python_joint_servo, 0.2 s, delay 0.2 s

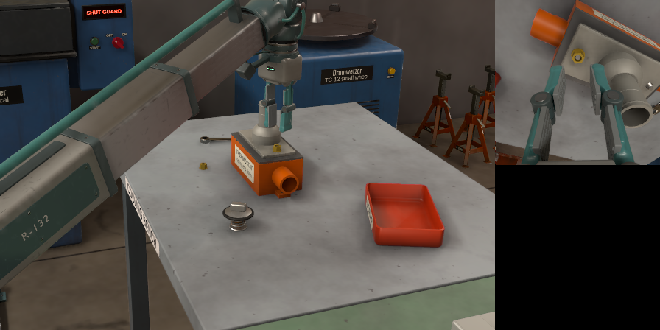R joints -33 108 178 178 0 -108 5, 702 422 145, 0 0 -100, -47 88 0, 25. Torso joints 617. Base. Camera 197 -816 635, 31 86 -40, 94 -33 2
arm.servo_j([-0.575, 1.878, 0.178, 0.178, -0.002, -1.879, 0.082])
arm.gripper.move(0.025)
torso.move(0.617)
base.move(0.000, 0.000, 0.000)

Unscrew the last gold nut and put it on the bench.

arm.servo_j([-0.574, 1.879, 0.178, 0.177, -0.001, -1.878, 1.085])
